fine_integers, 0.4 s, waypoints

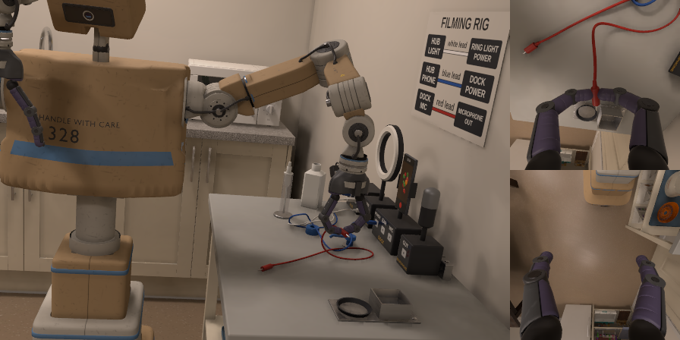R 391 -120 297, 0 0 -100, 0 100 0, 126, tips 0 -74 146, 0 74 147. L 275 558 103, 0 0 -100, -22 97 -1, 4, tips 0 11 129, 0 -10 129. Base. Camera 1356 180 533, -95 15 -26, 13 99 11
39132,-11977,29673,4,-31396,27,12610,0,-7439,14612,0,7364,14674,27523,55824,10258,-3512,31188,-81,442,0,1133,12862,0,-970,12931,0,0,0

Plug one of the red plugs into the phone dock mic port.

39156,-11993,29665,4,-31394,39,12610,0,-7436,14613,0,7361,14675,25138,60572,9977,-10746,29513,34,0,0,-386,11852,0,1337,11218,3,1,0
